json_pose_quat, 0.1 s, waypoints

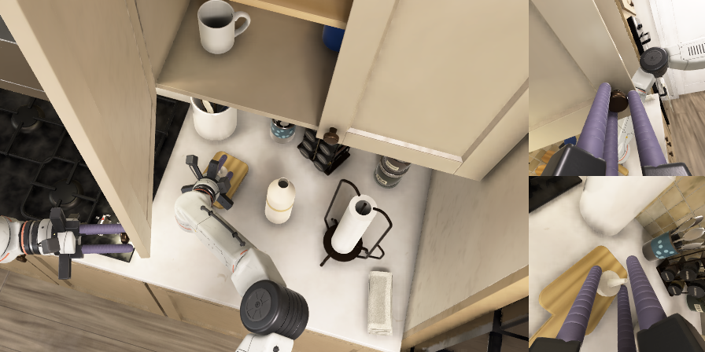R 852 -28 85, 80 -4 -59, 59 -2 81, 45. L 486 35 518, 31 -95 -1, -92 -30 -25, 32. Camera 227 -258 1582, 39 7 -92, 27 -96 4
{"right": {"position": [0.852, -0.028, 0.085], "rotation": [0.329, 0.645, 0.616, 0.309], "gripper": 0.045}, "left": {"position": [0.486, 0.035, 0.518], "rotation": [0.338, 0.516, -0.486, 0.619], "gripper": 0.032}}

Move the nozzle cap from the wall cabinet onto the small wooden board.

{"right": {"position": [0.854, -0.027, 0.081], "rotation": [0.329, 0.645, 0.616, 0.310], "gripper": 0.041}, "left": {"position": [0.486, 0.035, 0.520], "rotation": [0.336, 0.516, -0.482, 0.624], "gripper": 0.000}}
